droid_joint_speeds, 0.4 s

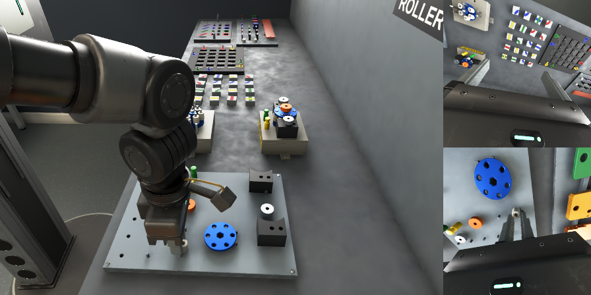R joints 101 45 -124 102 -62 2 -30, 501 -361 25, 0 0 -100, -8 -100 0, 15. L joints 132 15 -131 77 -74 46 143, 590 229 332, 0 0 -100, 0 100 0, 110. Torso joints 760. Base. Camera 573 -646 449, 2 79 -62, 100 -3 -2

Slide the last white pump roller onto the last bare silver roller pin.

[0.17, -0.03, 0.09, 0.14, -0.16, 0.10, 0.16, 1.00, 0.00, 0.01, 0.00, 0.00, 0.00, 0.00, 0.00, 0.00, 0.000, 0.000, 0.000, 0.000]
